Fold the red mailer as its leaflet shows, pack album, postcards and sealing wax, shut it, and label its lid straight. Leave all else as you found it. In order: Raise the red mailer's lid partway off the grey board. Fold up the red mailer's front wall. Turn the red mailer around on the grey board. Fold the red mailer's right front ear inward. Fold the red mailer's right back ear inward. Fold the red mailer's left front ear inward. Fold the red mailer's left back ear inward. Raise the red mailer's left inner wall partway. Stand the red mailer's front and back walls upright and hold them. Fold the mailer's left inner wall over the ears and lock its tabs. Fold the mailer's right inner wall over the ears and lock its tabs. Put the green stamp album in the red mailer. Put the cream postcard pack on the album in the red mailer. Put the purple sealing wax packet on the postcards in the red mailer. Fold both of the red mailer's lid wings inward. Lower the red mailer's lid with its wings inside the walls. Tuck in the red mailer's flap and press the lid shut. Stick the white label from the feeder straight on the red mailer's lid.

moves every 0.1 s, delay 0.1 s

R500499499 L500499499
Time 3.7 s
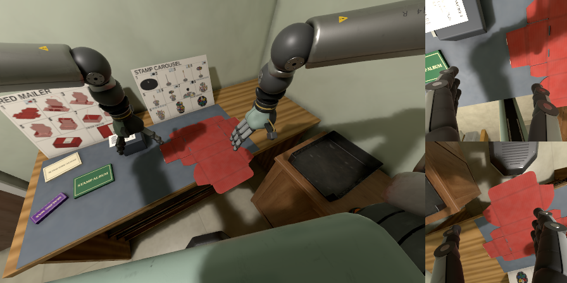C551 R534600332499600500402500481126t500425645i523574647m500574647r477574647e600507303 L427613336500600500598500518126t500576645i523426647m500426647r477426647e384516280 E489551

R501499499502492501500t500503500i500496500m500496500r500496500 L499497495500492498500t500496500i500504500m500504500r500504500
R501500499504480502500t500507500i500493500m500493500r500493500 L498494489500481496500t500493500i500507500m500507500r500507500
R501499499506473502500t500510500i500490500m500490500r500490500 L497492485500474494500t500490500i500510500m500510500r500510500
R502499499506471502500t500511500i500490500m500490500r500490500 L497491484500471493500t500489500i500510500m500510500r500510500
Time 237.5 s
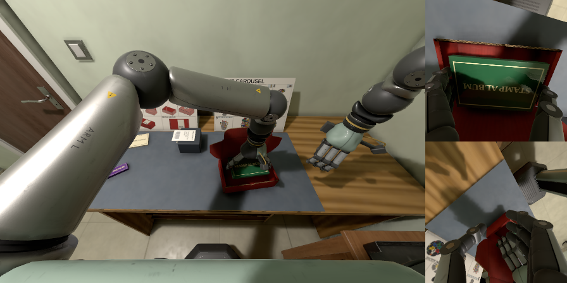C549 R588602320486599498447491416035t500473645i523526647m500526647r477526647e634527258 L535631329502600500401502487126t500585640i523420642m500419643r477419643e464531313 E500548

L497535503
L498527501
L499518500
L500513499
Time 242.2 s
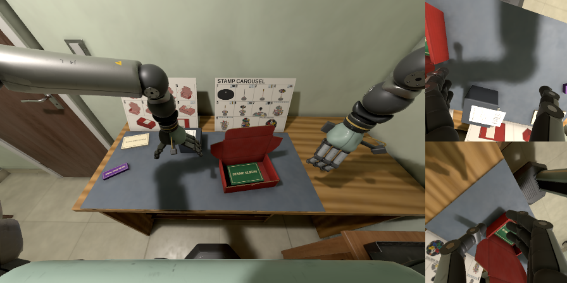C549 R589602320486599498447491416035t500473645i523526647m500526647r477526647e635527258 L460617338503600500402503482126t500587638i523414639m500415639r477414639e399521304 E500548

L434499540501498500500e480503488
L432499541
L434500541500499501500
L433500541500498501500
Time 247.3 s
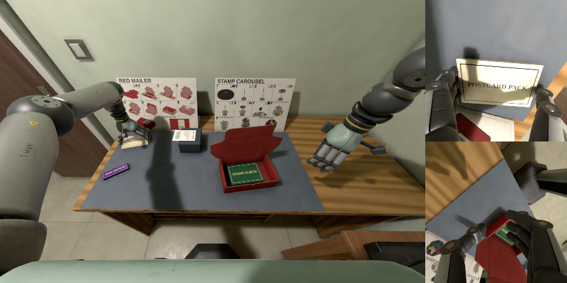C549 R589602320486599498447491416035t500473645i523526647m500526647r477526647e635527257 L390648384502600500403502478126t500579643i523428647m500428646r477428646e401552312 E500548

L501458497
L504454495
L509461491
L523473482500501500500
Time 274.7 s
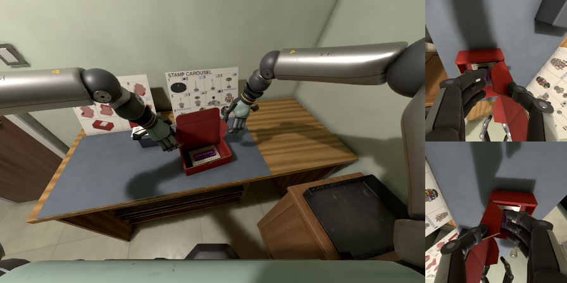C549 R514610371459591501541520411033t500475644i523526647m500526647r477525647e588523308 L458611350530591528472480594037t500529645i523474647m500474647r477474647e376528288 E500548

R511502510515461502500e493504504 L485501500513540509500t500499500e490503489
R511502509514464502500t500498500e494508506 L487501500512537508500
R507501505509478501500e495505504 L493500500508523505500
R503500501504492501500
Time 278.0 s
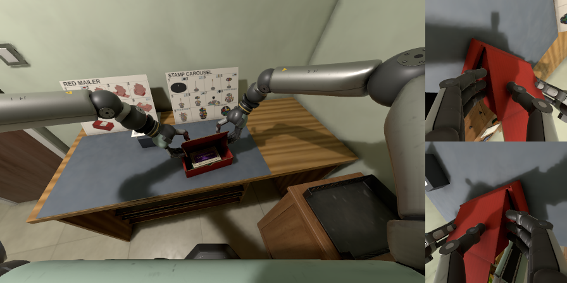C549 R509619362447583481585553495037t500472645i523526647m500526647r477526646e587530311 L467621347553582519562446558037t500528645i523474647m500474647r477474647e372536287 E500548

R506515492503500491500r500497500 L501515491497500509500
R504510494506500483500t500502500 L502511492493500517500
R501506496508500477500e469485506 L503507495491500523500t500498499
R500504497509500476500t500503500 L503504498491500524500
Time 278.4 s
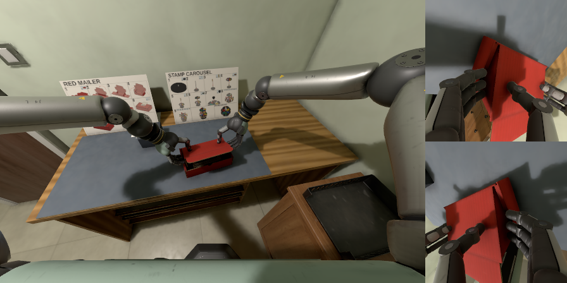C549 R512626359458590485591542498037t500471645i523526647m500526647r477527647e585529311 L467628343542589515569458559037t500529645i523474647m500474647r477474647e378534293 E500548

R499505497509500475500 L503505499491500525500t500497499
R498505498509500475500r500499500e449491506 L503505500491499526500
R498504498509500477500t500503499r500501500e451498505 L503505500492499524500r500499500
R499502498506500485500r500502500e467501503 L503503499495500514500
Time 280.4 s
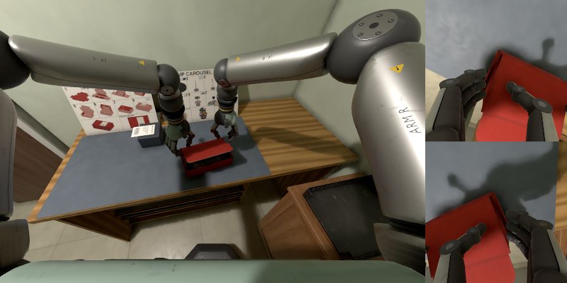C549 R510617363500600498600500499036t500473645i523526647m500526647r477526647e560518312 L465619347500600499578501563035t500527645i523475647m500474647r477475646e409518307 E500548

R499488499484529506500t500488500i500512500m500512500r500511500 L507481491500488497500t500497500i500502500m500502500r500501500
R498494501482533507500t500487500i500512500m500512500r500512500 L510484491500483495500t500490497i500505499m500505499r500505499
R498496502482533507500t500487500i500512500m500512500r500512500 L511486489499480494500t500499500i500501500m500501500r500501500e490500495
R497497500482533507500t500490500i500509500m500509500r500510500e497519507 L512487487499479493500t500502501e489500494
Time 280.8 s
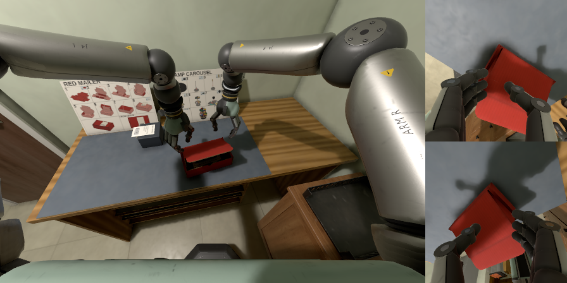C549 R509610364487597480592504460060t500461645i523539647m500539647r477538647e558522314 L468610345505600501567496575027t500522644i523478646m500478646r477477646e405515304 E500548

R496497499483532506500 L512487487500480493500r500498501
R494498499483531504500e501517505 L512487487500479494500
R491500500481530502500e494517505 L512488488500479494500
R486502501479528499500e477519505 L514491488500480495500
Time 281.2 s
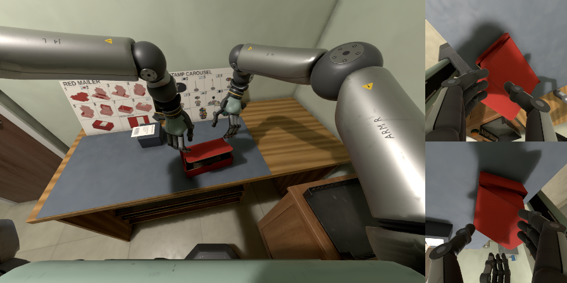C549 R506609365465587466561494421078t500452645i523547647m500547647r477548647e559530316 L473605339514599503539491592028t500523645i523478646m500478646r477477647e400515301 E500548

R480504502478526496500e460524504 L517494489499480495500
R476505502477525494500e458527501 L520498491497479497500
R474505502477524494500e470528501 L522501491496479499500
R475506501477524494500e482528500 L525503492496480500500
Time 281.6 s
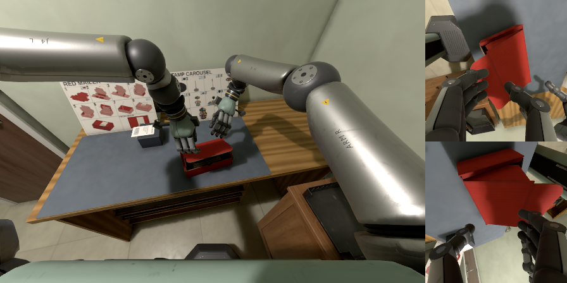C549 R499610366454578457529467410078t500451645i523547647m500547647r477548647e547539318 L480602336519598507512491599028t500524645i523478646m500478646r477477647e400516302 E500548

R477506501476525495500e490530501 L527505492496480500500
R476507501476526495500e493530500 L528506492496480500500
R477506501478524494500e495525500 L525506492496481500500
R486503499486515497500 L514503495498488500500
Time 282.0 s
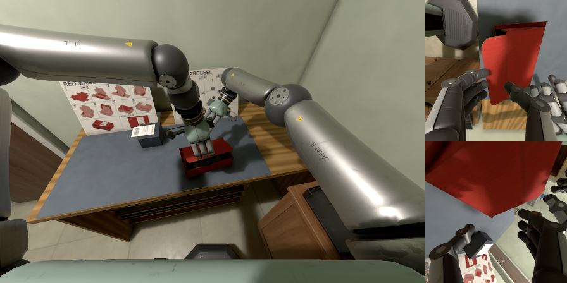C549 R486613367441563449489432428078t500451645i523547647m500547647r477548647e541550318 L492604332517598506477498597028t500524645i523478646m500478646r477477647e410517307 E500548

R496500498 L505500497
R500499498500501500500
hold
hold
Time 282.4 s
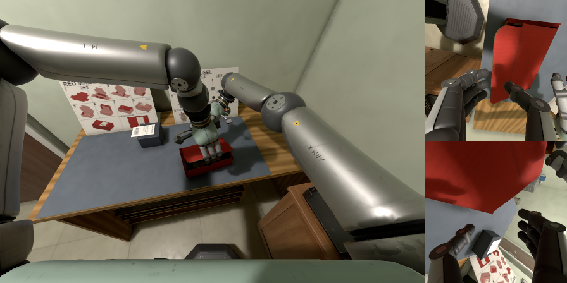C549 R482614368437559449478424439078t500451645i523547647m500547647r477548647e540554318 L496605331516598506467499594028t500524645i523478646m500478646r477477647e414517309 E500548

hold
hold
R502499497
R502498496 L500499499
hold
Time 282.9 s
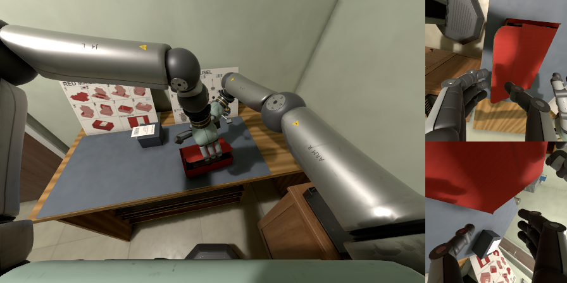C549 R482614368437559449478424439078t500451645i523547647m500547647r477548647e541553318 L495605331516598506467500594028t500524645i523478646m500478646r477477647e414517308 E500548

hold
hold
R503513493e509505502 L501502497
R505526489e515509502 L502505494
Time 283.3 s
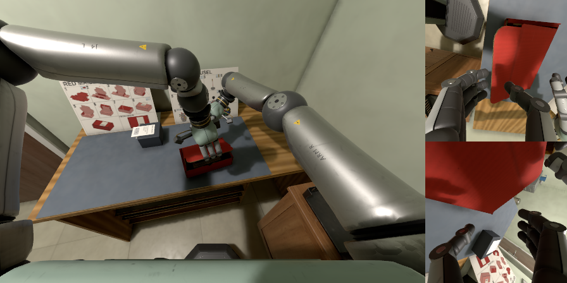C549 R482614367437559450478424439078t500451645i523547647m500547647r477548647e541553318 L495605331516598506467499594028t500524645i523478646m500478646r477477647e414517309 E500548

R505525489 L503507493
R504518491 L503507494
R503516492 L503507493
R502514492501500499500 L503508492
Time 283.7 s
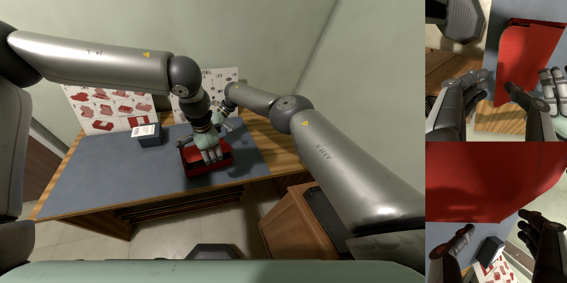C549 R484625364437558450478424439078t500451645i523547647m500547647r477548647e547556319 L496609329516598506467499594028t500524645i523478646m500478646r477477647e414519309 E500548

R501512491508499498500t500499500 L504517488
R500509490516497496500 L505528485
R501506491519497495500 L506533485
R500507492519497494500 L505534486t500501500
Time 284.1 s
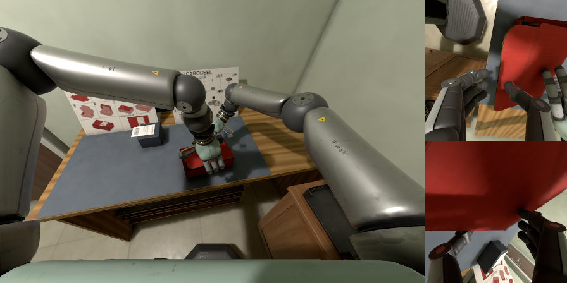C549 R484630361440568458477435427079t500451645i523547647m500547647r477548647e555555319 L498618324516598506467499594029t500524645i523478646m500478646r477477647e416523312 E500548

R500508493518497493500 L504533489
R499508494516498493500 L503530492e507518507
R499505495510499495500 L501524494e505514505
L500518496e504511503
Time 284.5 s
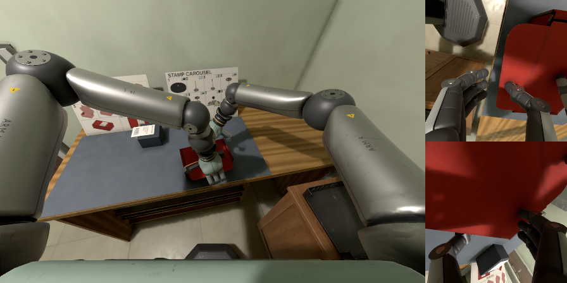C549 R484634359448581474475456414079t500450645i523548647m500547647r477548647e567552319 L499631320516598506467500594030t500525645i523478646m500478646r477477647e420532315 E500548

Ri500499500 L500517497t500499500
L500518498
L500518499
R500502499498500500500i500498501 L500516499
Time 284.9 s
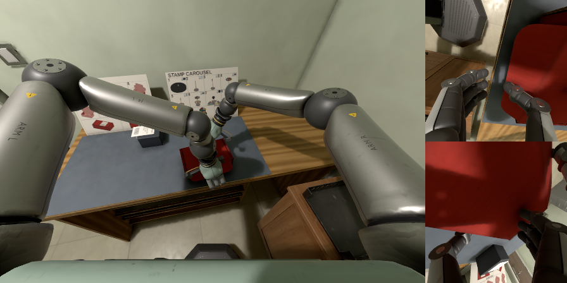C549 R484633360449583476474458413079t500450645i523550646m500547647r477548647e568552319 L500638319516598507467499594027t500522644i523478646m500478646r477477647e421536317 E500548

R501497502489502503500i500497501 L499512499t500504501
R502492506479504507500i500497501 L498508500t500505502
R501488508475505509500i500499500 L498507501t500506502
R500487508477505509500t500501500e454515498 L499507502t500507502
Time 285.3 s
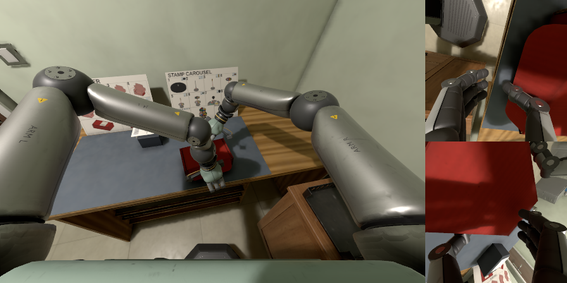C549 R484631361443572460475439425080t500449645i523547647m500547647r477548647e559553320 L500643319516598506467499594025t500521644i523478646m500478646r477477647e422539318 E500548

R500488505485503506500t500502500e473512499 L499505501t500508502
R501494499493501502500i500501500 Lt500508502
Lt500508502
R500499497500500500500t500503500 Lt500508502
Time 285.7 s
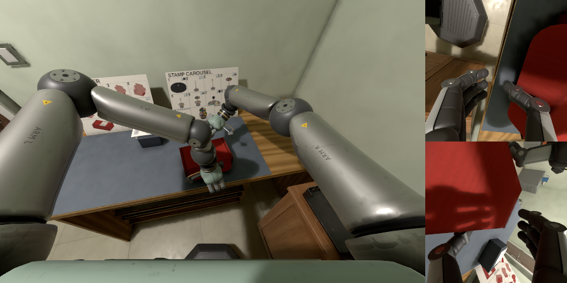C549 R484628363437559450477424439081t500449645i523548647m500547647r477548647e547558319 L500645318516598506467499594027t500523644i523478646m500478646r477477647e422541318 E500548

Lt500508502
Rt500504500 L498495504504500501500t500508502
L497490508511500504500
Rt500505500 L497487510516500506500
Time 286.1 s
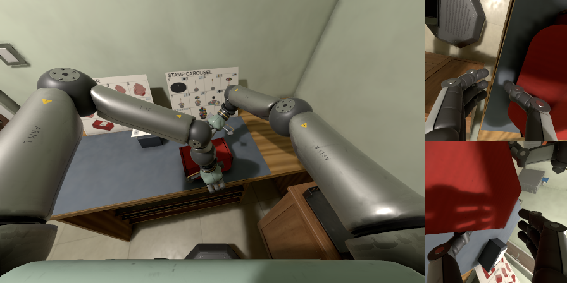C549 R484628363437559450478424439081t500448645i523548647m500547647r477548647e547558319 L500644319515598511467495594028t500524645i523478646m500478646r477477647e423540318 E500548

L497486510518499507500t500508502
Rt500506500 L496486510518499507500t500509502
Rt500506500 L496487510517500506500
L496489511518500506500e537480495
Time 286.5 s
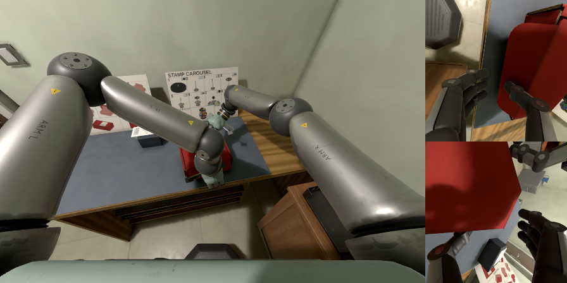C549 R484628363437559450478424438081t500448645i523548647m500547647r477548647e547558319 L498639323506594535468469590028t500524645i523478646m500478646r477477647e433533318 E500548

R500500496t500507500 L495490512518500507500e545477491
L495493514516500506500e540480490
Rt500508500 L494496515512500504500t500510501e529484490
L494498513507499503500e516490494
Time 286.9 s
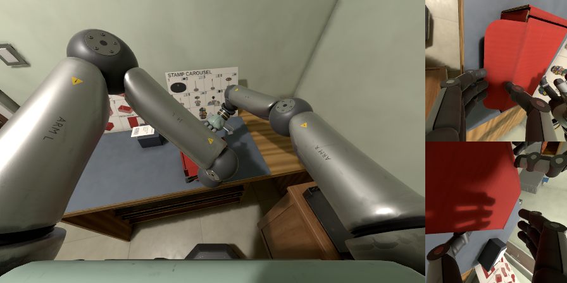C549 R484628364436559450478425438082t500448645i523548647m500547647r477548647e547558319 L496635328499583556472446580030t500525645i523473647m500478646r477477647e451525314 E500548

Rt500510500 Le504496498
Rt500512501 Li500508499
Rt500513501 L498497505t500509502i500505499
Rt500514501 Lt500500501m500501500r500502500
Rt500515501 L499495498500502499500t500495499i500506498m500503499r500504499
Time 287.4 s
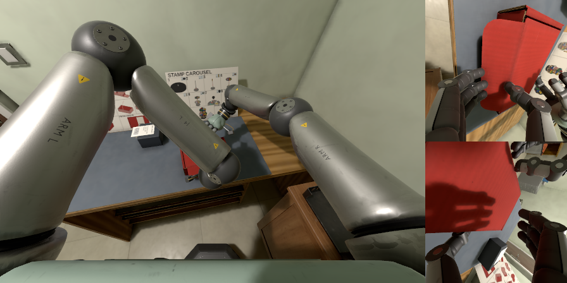C549 R485628364437560451478425438084t500445644i523548647m500547647r477548647e547558319 L496635330497581558473443578028t500524644i523471647m500478646r477477647e456522312 E500548

Rt500516501 L499491490498505498500t500492498i500509498m500505499r500505499
Rt500514500 L502486483495504498500t500495498i500509498m500503499
L505481478493502498500t500498500i500507499m500501500r500501500
Rt500506500 L507478476492501498500t500507502i500504500m500496501r500496501
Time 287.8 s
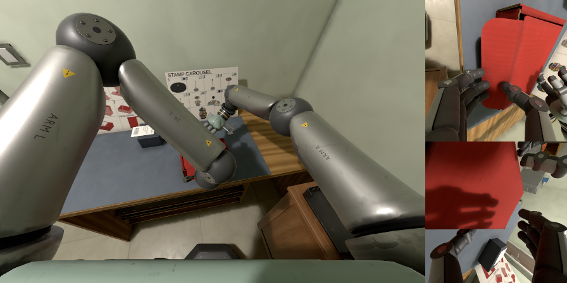C549 R484628363437559450478424439074t500456645i523548647m500547647r477548647e547558319 L496632325502584555475447581019t500518643i523473646m500481646r477481646e452519312 E500548

Rt500501500 L507477477492500497500
Rt500498500 L505484483494500498500
Rt500496500
Rt500495500
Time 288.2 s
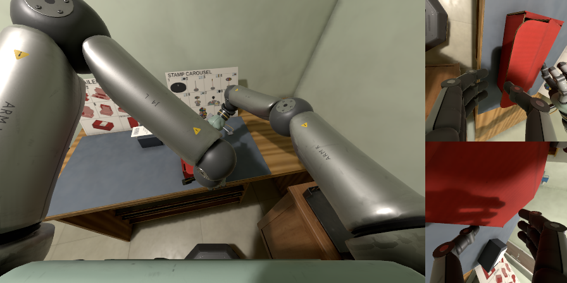C549 R484628363437559450478424439070t500459645i523548647m500547647r477548647e547558319 L499624316505589545475458587027t500523644i523477646m500478646r477478647e446513310 E500548

Rt500494500
Rt500494500 L500499499
Rt500495500
R499499497 L500500494498500499500e497499500
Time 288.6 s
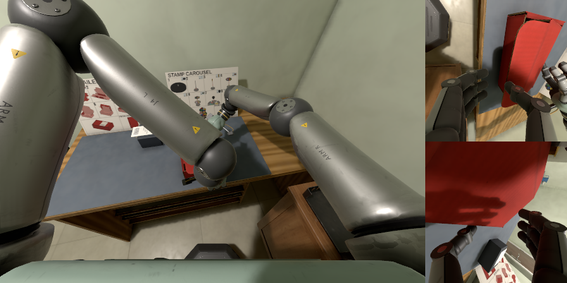C549 R484628363437559450478424439075t500454645i523548647m500547647r477548647e547558319 L499624316505589545475458587029t500524645i523477646m500478646r477477647e446513310 E500548

R499500496 L501503489496501498500
R498500495 L501505489495502498500
R498500495 L500507492494501498500
R498499496 L499509497494500499500
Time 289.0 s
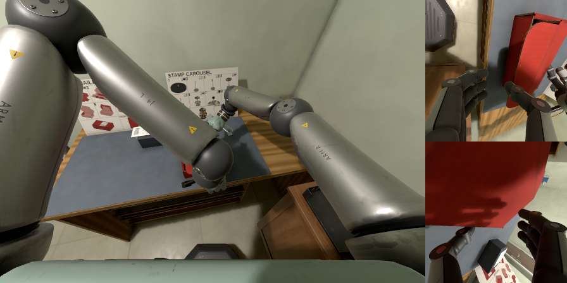C549 R484628362437559450477424439078t500451645i523548647m500547647r477548647e547558319 L499625313507591540475463589029t500524645i523477646m500478646r477477647e444513311 E500548

R498499496 L499511501494500499500
L499507501
L500502499499500499500
L500500498
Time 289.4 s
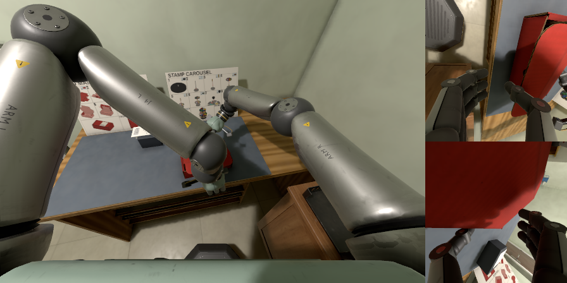C549 R483628361437559450477424439079t500451645i523548647m500547647r477548647e548558319 L499630313509594533474470592029t500524645i523477646m500478646r477477647e439518312 E500548

hold
hold
R500500498
L500499499
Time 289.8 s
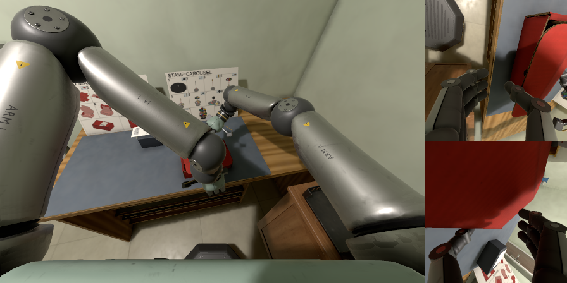C549 R483628361437559450478424439079t500450645i523548647m500547647r477548647e548558319 L499630313509594533474471592029t500524645i523477646m500478646r477477647e439518313 E500548

hold
Rt500500499
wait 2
Rt500499500 L498499502
L497500505502501501500
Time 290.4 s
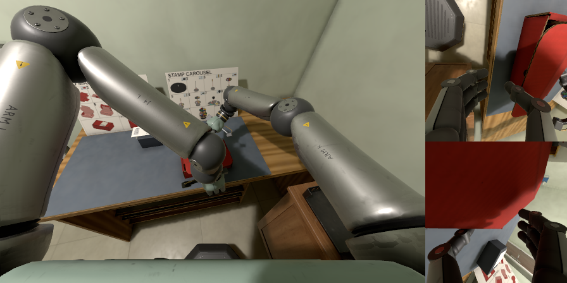C549 R483629361437559450478424439079t500450644i523548647m500547647r477548647e548558319 L499630313509594533474471592029t500524645i523477646m500478646r477477647e439518313 E500548

L497502506503501501500
L498504507504500501500
Rt500501500 L498505508504500501500t500503501
L498506508504500501500
